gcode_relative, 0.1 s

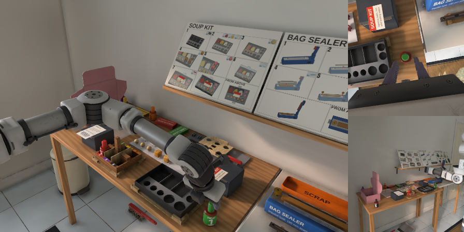R 614 -480 109, 40 -13 -91, -28 -96 1, 42. Base. Camera 68 -587 660, 82 35 -44, 41 -91 3

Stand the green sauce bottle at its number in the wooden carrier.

G91 G1 X1.7 Y-0.3 Z-2.1
